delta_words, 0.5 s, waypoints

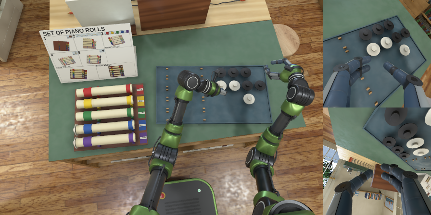R 511 1007 519, -37 65 66, -70 28 -66, 17, tips 0 -18 145, 12 17 147, -12 16 147. L 264 1063 431, 46 82 34, 79 -20 -58, 28, tips 0 23 145, 12 -22 146, -12 -22 147. Base. Camera 1194, 0 95 30, 100 0 0

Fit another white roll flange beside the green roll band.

R right 1 tipaway 0 open 1t500500501i500500500m500500500 L right 160 down 14 near 17 tipaway 31 cw 25 tipright 1 open 1t500501500i500501500m500500500 B500500500
